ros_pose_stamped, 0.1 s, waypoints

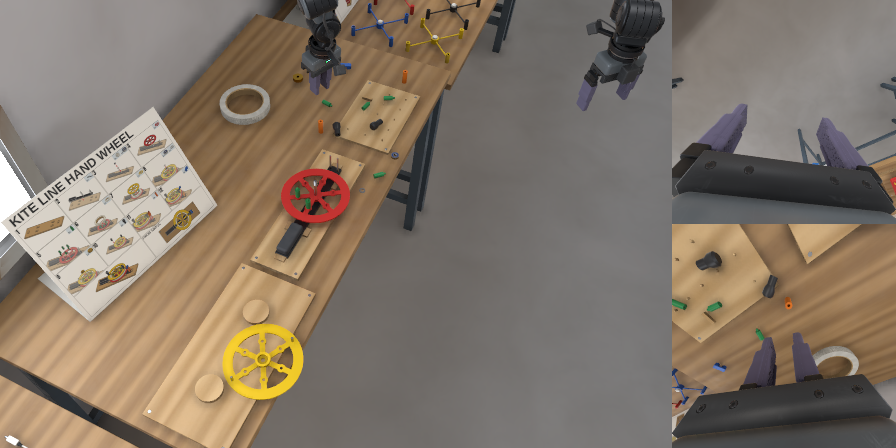R 30 -546 952, -9 -4 -100, 37 -93 1, 25. L 463 -19 1117, 0 0 -100, 0 100 0, 94. Base. Camera 1260 -938 2097, -55 20 -81, 34 94 0
right_pose: {position: {x: 0.0296, y: -0.5462, z: 0.9519}, orientation: {x: 0.981, y: 0.187, z: -0.047, w: 0.012}}
right_gripper: {position: 0.0253}
left_pose: {position: {x: 0.4627, y: -0.0188, z: 1.1171}, orientation: {x: 0.000, y: 1.000, z: 0.000, w: 0.000}}
left_gripper: {position: 0.0940}
base: {forward: 0.0000, left: 0.0000, turn_left: 0.000}

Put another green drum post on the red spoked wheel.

right_pose: {position: {x: -0.0220, y: -0.5114, z: 0.8859}, orientation: {x: 0.947, y: 0.247, z: -0.197, w: 0.055}}
left_pose: {position: {x: 0.4627, y: -0.0185, z: 1.1172}, orientation: {x: 0.000, y: 1.000, z: 0.000, w: 0.000}}
base: {forward: 0.0000, left: 0.0001, turn_left: 0.000}
